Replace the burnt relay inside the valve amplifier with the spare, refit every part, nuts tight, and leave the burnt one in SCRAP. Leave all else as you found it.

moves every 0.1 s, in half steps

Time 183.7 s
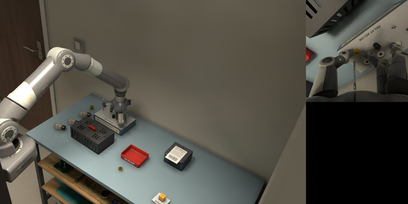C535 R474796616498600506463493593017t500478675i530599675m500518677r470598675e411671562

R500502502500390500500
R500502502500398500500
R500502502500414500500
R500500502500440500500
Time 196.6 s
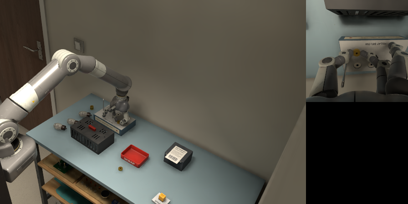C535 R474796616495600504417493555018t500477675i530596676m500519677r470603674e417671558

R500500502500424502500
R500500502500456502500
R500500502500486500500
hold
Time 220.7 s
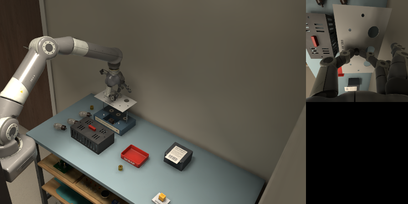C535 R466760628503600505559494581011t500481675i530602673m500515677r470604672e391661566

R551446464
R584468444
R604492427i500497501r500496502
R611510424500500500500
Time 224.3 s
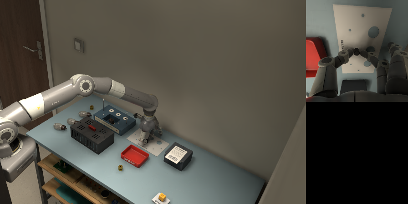C535 R518809592503600504559495581023t500475675i530598675m500521677r470598675e433698555

Ri500523485m500507501r500516490
Ri500515489r500514490
R500496498i500509493r500511491
R500480498t500499500i500505496r500512490
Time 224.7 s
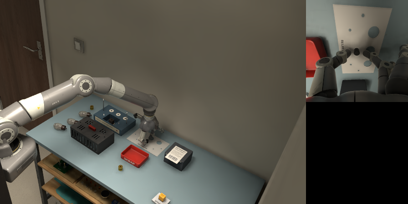C535 R518809592503600504559495581034t500470675i530621660m500528678r470617664e433698555

R500458500i500503497
R496426503500504500500e481456506
R487404506500512498500r500503497e470438512
R469394518503528496500r500503497e449420518
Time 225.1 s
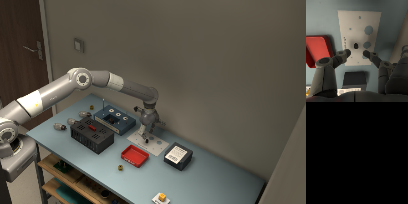C535 R517794592504600505562494578035t500469675i530624657m500528678r470622659e429688556

R452396528504544497500
R432410539507562495500r500504496
R417428548509576493500
R406450552513584494500
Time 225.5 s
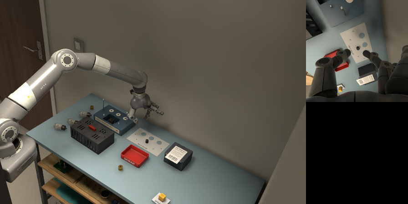C535 R504774600512599507589486543035t500469675i530624657m500528678r470622660e410670562

R404466552515586494500r500503497e381466545
R406484552517586496500
R406498556519586496500
R406512554523584495500
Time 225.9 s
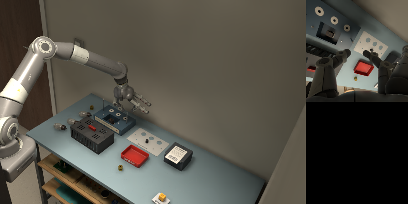C535 R483770612521597510595482476035t500469675i530624657m500528678r470621660e384664571

R406528552525582495500
R413544547525576497500r500503497e392546540
R426564543522566499500e406560538
R445570533516550498500e436558528
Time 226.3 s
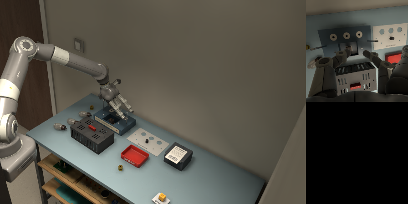C535 R465779623530594513566489425035t500469675i530624657m500528678r470620661e361673579

R472560516508526499500r500503497e467542518
R489538505504508499500
R498518500502502500500r500503497
R498504502r500503497
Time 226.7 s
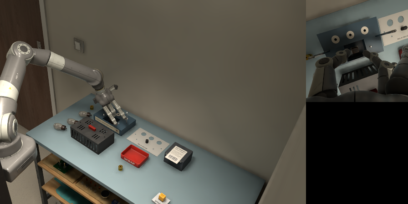C535 R461788625532594513555492417035t500469675i530624657m500528678r470619662e357680582

Rr500503497
Rr500503497
R502500498
hold
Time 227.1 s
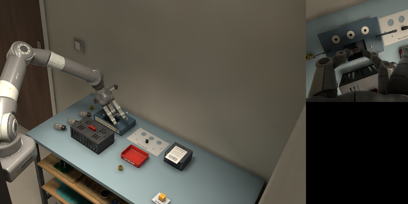C535 R461788625532594513556492417035t500469675i530624657m500528678r470616664e357679582

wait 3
Rr500506495
hold
hold
R500518500r500505496
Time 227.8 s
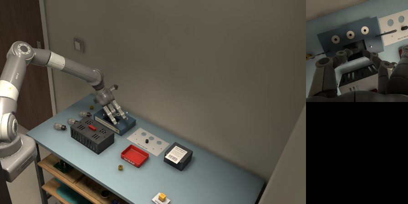C535 R461788625532594513556492417035t500469675i530624657m500528678r470618663e357679582

R500536500r500505496
R500550500r500505496
R500554500r500504496
R500542498
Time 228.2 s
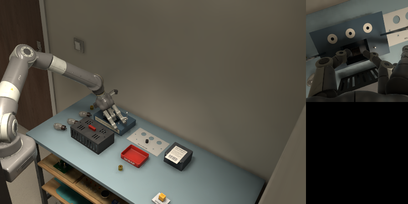C535 R461798625532594513556492417035t500469675i530624657m500528678r470623659e359685584

R498528500r500503497
R500512500
hold
R498502500t500499501r500504496
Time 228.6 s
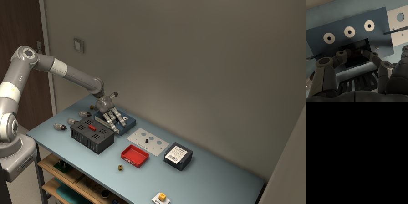C535 R461802625532594513555492417034t500470675i530624657m500528678r470622659e360686584

hold
Rt500502501m500496500r500503498
R498502502500498498500t500504500m500495500
Rt500505500m500495500
Rt500499500m500499500
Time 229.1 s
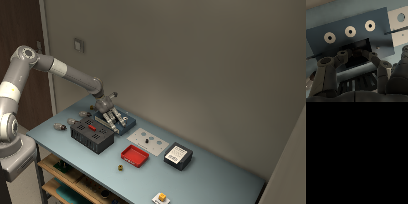C535 R460802625533594514556492418028t500474676i530624657m500525678r470624657e360686584

R502500498t500507498i500497503m500487496r500498502
Rt500514495i500494505m500476490r500493506
Rt500510497i500493506m500484494
R500492500t500511496i500492506m500484494r500492506
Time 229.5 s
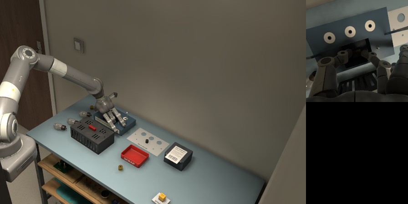C535 R461802625533594513556492418025t500474675i530619661m500522677r470619662e360686584

R500484500t500514495i500492506m500481492r500492506
R500476500500502500500t500511496i500492506m500484494r500492506
R500466500t500513496i500492505m500481493r500492505
R500450498t500510496i500492505m500485494r500492505
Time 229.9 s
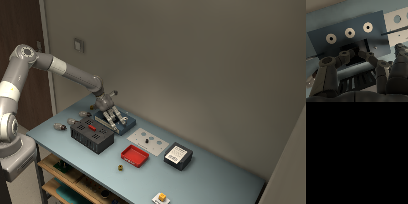C535 R461797625533593513556492417004t500483673i530610668m500510673r470610669e359684583

R500432500t500509497i500492505m500488496r500492505
R500408500t500493504i500515489m500514507r500516489
R498416500i500516489r500519486e484466484
R500456500i500516489r500517487
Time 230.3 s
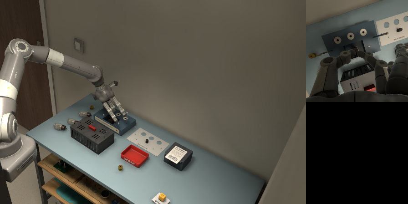C535 R461780625533593514555492417010t500481674i530617663m500514677r470618663e355675579

Ri500508494
hold
hold
hold
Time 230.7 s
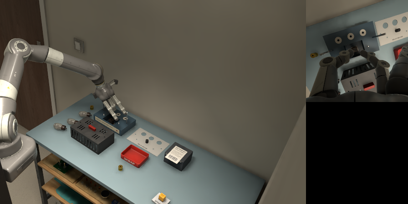C535 R461779625533594513555492417018t500478676i530624657m500519678r470625657e355675579

R500498500t500494500m500506500
Rt500491500m500509500
R502520500
R502542500
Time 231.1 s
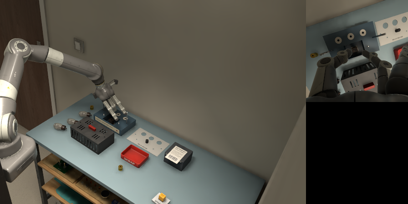C535 R461780625533594513555492417032t500472676i530625657m500527678r470625657e356676580

R502548500
R500536500
R498520498
hold
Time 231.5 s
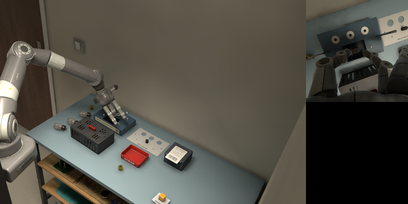C535 R461789625533594513556492417035t500470676i530625657m500528678r470625657e357679581

hold
hold
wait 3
R500518502500504500500
R498538502500506500500
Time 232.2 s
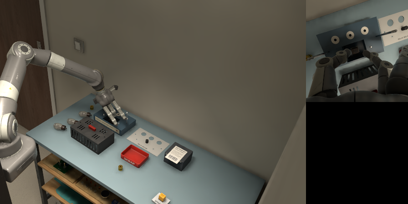C535 R461790625533594513554492416035t500470676i530625657m500528678r470625657e357680582

R498552502500504500500
R500554502500504500500
R500544500
R498528500
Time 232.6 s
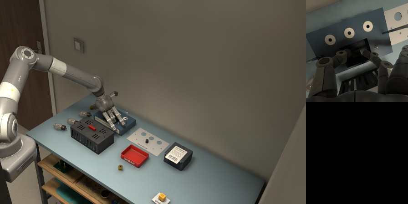C535 R461801625533594511552492415035t500470676i530625657m500528678r470625657e359687584

R498512500
hold
Rt500498501
hold
R498504500m500495500
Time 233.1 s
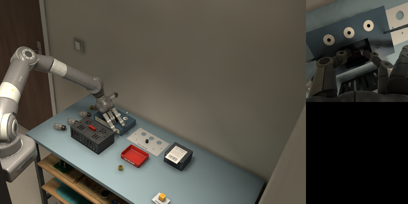C535 R461802625533594512552493415034t500471676i530625657m500528678r470625657e359688584

Rt500499500
Rm500495500
Rm500495500
Rt500505499i500499501m500492497r500499501
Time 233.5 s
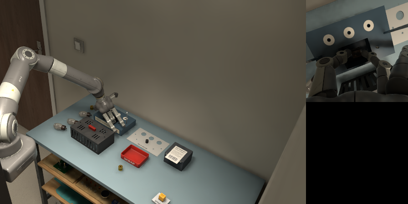C535 R461802625533594512552493415028t500471675i530625657m500522678r470625657e359687584

Rt500513496i500496503m500480492r500496504
Rt500522492i500492506m500469485r500492507
Rt500522492i500493506m500467484r500491507
R498500500t500522492i500492506m500466484r500492507
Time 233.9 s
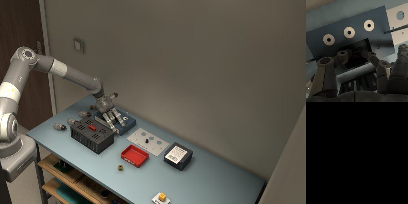C535 R461802625533594512552492415024t500474675i530618663m500521677r470616664e359688584

R498494500i500492506r500492506
R498486500i500492506r500492505
R498478500i500492505r500492505
R498468500500500500500i500493505r500494504
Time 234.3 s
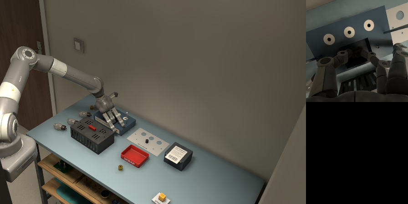C535 R461801625533594511552492415024t500474675i530607671m500521678r470607671e359687584

R500440500i500496502r500493504
R499424496500502502500i500497501r500495503e483466488
R508418485499512504500t500520493i500501499m500470486
R520418468501526508500t500522492m500467484r500497501
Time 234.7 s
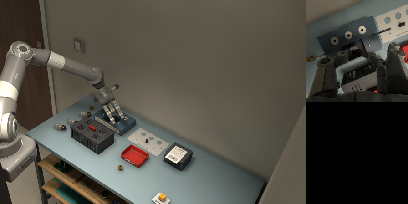C535 R462784623532594510547493412024t500474675i530601675m500521678r470601674e356680582

R541434437502552512500t500522491r500498501
R561458407502576518500r500498501
R571486392502590518500r500497501
R573504389498594514500
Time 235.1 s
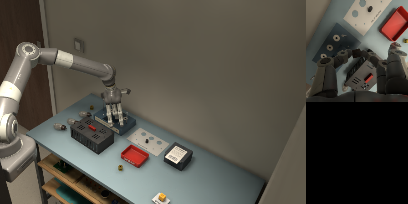C535 R474777603522597496491498400023t500474675i530602674m500521678r470597675e365680582

R569516386495596509500
R569520390493594507500r500498501
R569528390490592503500
R569534392488590498500e593582496
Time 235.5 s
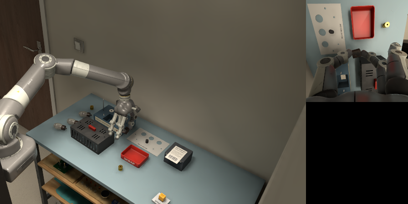C535 R489781578509597479428492431023t500474675i530602674m500521678r470595676e384693583

R566538398485586494500
R561540405483578492500
R546538429487558492500
R526532455493536493500
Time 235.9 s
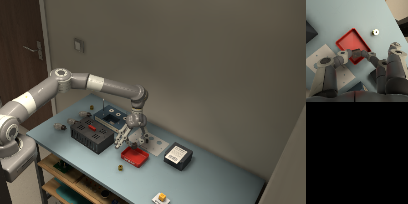C535 R501790560499594466403491477023t500474675i530602674m500521678r470595677e402710580

R511516479497516496500
hold
Rt500520493m500470486r500499500
Rt500514495i500504497m500478491r500497501
Rt500509498i500504498m500486495
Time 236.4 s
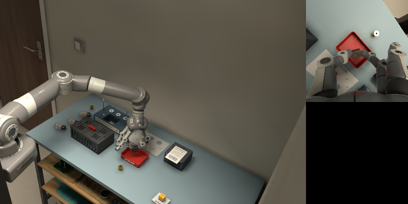C535 R501791559499594465402492481024t500474675i530602674m500521678r470593677e404712579

Rt500509497r500499500
Ri500505497r500501500
Rt500510497i500503498r500502499
hold
hold
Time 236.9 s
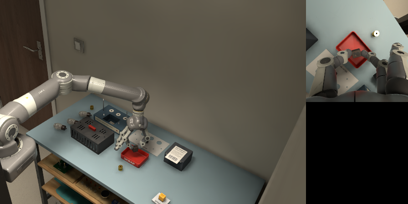C535 R501791559499594465402492481025t500473675i530606672m500521678r470594677e404712579

R500520500
R500542502
R500550502
R502544500
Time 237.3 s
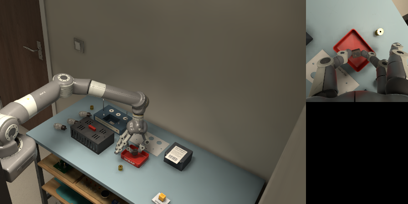C535 R501800559499594465402492481025t500473675i530605672m500521678r470594676e405716579

R500534498
R500520500500500500500
R500508500
R498502500
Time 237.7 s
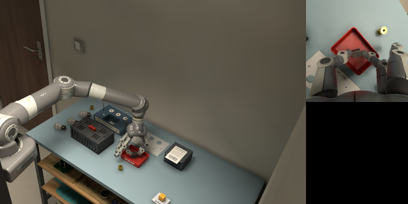C535 R501804559499594465402492481025t500473675i530605672m500521678r470594676e405719578

hold
R500500500
hold
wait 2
R500500498
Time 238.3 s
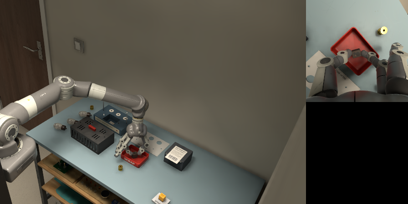C535 R501804559499594465402492481025t500473675i530605672m500521678r470594676e405719578

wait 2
R500498500
hold
Rt500505499i500501499m500493498
R500500500t500499500i500501500m500499500
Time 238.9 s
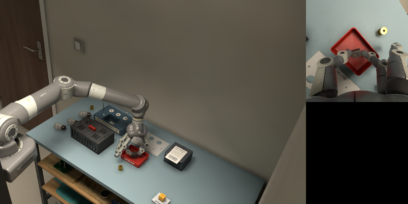C535 R501804559499594465402492481026t500473676i530604673m500521678r470594676e405719578

Rt500499500i500501500m500501500
Rt500497500m500502500
R500500500t500497500m500504500
Rt500496500i500501499m500505500r500502499
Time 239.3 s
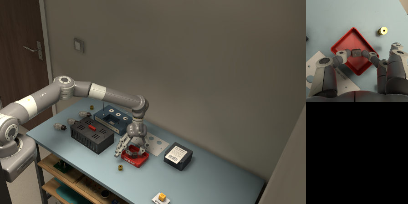C535 R501804559499594465402492481032t500469676i530604673m500525678r470594676e405719578

Rt500499500i500503498r500504498
Ri500508495m500504500r500514493
Ri500510493r500517491
Ri500515489r500516490
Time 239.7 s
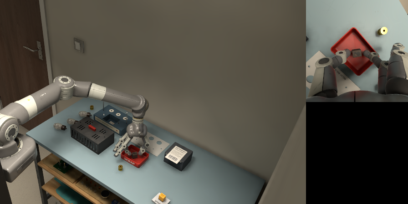C535 R501804559499594465402492481037t500468676i530609670m500529678r470609669e405719578

R500488500i500511492r500516489
R500466500r500512491
R503446496500496500500i500505496r500508493
R506436489502490502500i500505495r500503497
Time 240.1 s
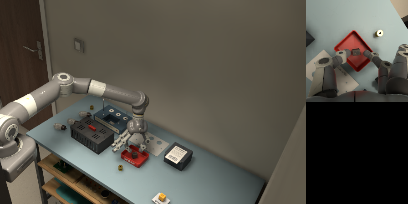C535 R502795558500594465403492479038t500469676i530620662m500530678r470621661e405715579

R519440462505472507500i500505495r500505496e509450493
R538452424510446513500i500505496r500503497e527436479
R552468400512426516500i500503497r500503497
R554480394512420514500i500503497
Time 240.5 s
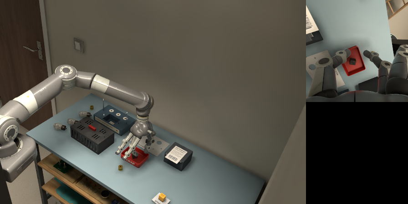C535 R511786541504596474422486439038t500469676i530619662m500530678r470624658e410701574

R552488396511420509500i500505496
R552494396509420507500i500503497
R554498396507420505500
R554500396506420503500i500505496
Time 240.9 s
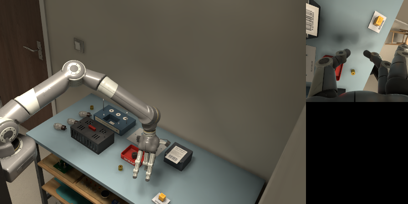C535 R523785519511598485473488404038t500469676i530618663m500530678r470624657e424686560

R552502400504422501500i500503497
R551506402504422499500e561466405
R553510400503422496500i500505496
R548514408501430494500i500505496
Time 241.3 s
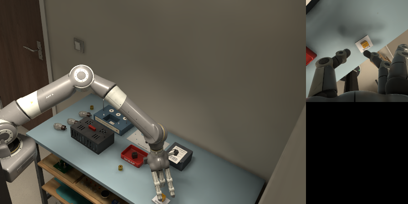C535 R534787497517598495532490406038t500469676i530619662m500530678r470624657e438679539

R535516432501448494500
R522516458501466494500i500505496
R510508485
hold
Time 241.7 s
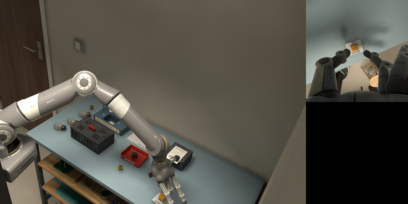C535 R538790489520598500551489415038t500469676i530623659m500530678r470624657e444677526

hold
R500500500500500500500
hold
hold
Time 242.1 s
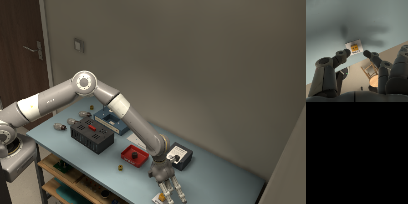C535 R538790489520598500551489415038t500469676i530623659m500530678r470624657e444677526

hold
hold
R498500502
hold
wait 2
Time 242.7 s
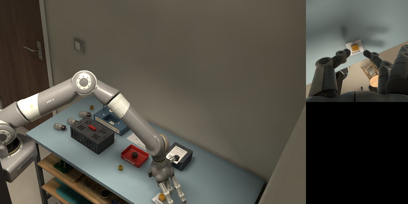C535 R538790490520598500551489414038t500469676i530623659m500530678r470624657e444677526

hold
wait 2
R500518500m500499500
R500538502
R500550502500502500500
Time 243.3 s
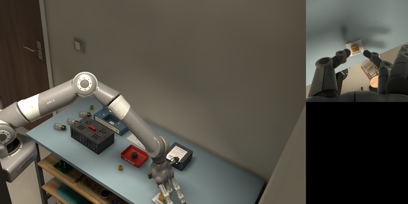C535 R538794490520598500551489414037t500469676i530623659m500529678r470624657e445679526

R500552502
R500542502
R500528500500500500500
R500512500
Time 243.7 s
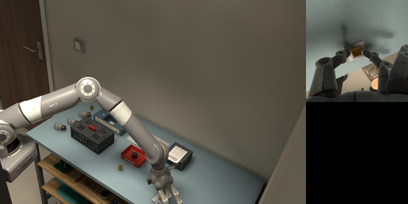C535 R538803490520598500550490414037t500469676i530623659m500529678r470624657e447685526

R500504500
hold
hold
Rt500505500m500494500
hold
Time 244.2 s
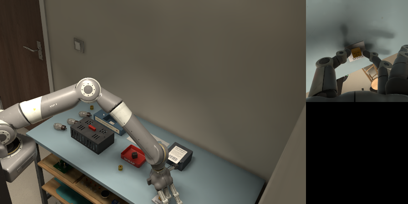C535 R538803490520598500550490414032t500471676i530623659m500526678r470624657e447685526

Rt500505500m500494500
Rt500505500m500495500
Rt500508497i500500499m500487495r500498502
Rt500516494i500497503m500474489r500493506
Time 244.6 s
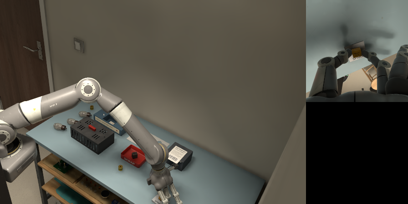C535 R538803490520598500550490414025t500474676i530621660m500522678r470623658e447685526

Rt500523490i500494505m500465482
Ri500493506m500466484r500492506
R500496500t500523491i500492506m500466484r500492506
R500488500i500493505r500492506
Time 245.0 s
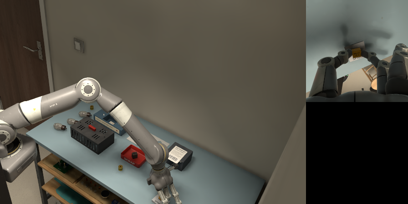C535 R538803490520598500550490414023t500475675i530611668m500521677r470613666e447685526

R498478500i500496503r500492505
R498468500i500499501r500492505
R492454515r500492505
R478440542r500492505
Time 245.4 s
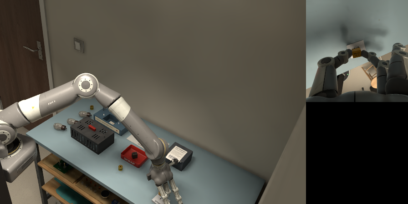C535 R537795492520598500550490414023t500475675i530608670m500521677r470604672e445680527

R460438571500498500500
R445452594e439452567
R438466607
R436478615500498502500
